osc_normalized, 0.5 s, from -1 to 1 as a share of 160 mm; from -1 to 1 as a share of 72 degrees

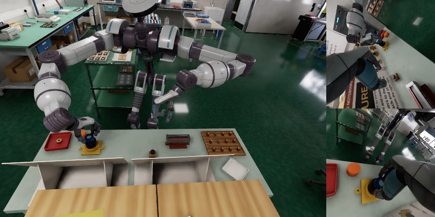R 726 -89 102, 0 2 -100, -97 22 1, 49, tips 21 23 153, 30 92 154, 6 93 154. L 582 285 212, 41 13 -90, -32 95 -1, 23, tips 22 -28 154, 22 -88 155, 9 -54 92. Camera 1249 416 826, -77 -15 -62, -24 97 7

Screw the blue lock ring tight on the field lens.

[0.007, -0.003, 0.000, 0.001, 0.007, 0.222, 0.27, 0.002, -0.011, 0.001, 0.000, -0.003, 0.001, 0.000, -0.038, 0.000, 0.000, 0.000, 0.000, 0.000, 0.000, 0.000, 0.61, 0.000, 0.000, 0.000, 0.000, 0.000, 0.000, 0.000, 0.000, 0.000]
